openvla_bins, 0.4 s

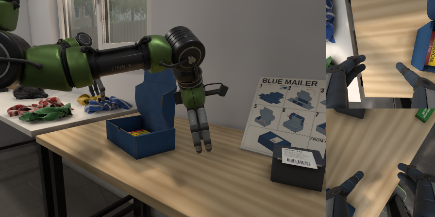R 99 79 585, 22 97 13, -12 16 -98, 77, tips 0 -48 146, 12 46 147, -12 46 147. L -293 -60 1052, 8 89 45, 61 32 -73, 68, tips 0 43 146, 12 -42 147, -12 -42 147. Base. Camera 330, 1 -98 -21

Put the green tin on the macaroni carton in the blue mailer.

175 150 73 130 169 135 156 128 128 128 128 128 128 128 128 128 128 128 128 128 128 128 138 128 128 128 128 128 128 128 128 128 128 128 128
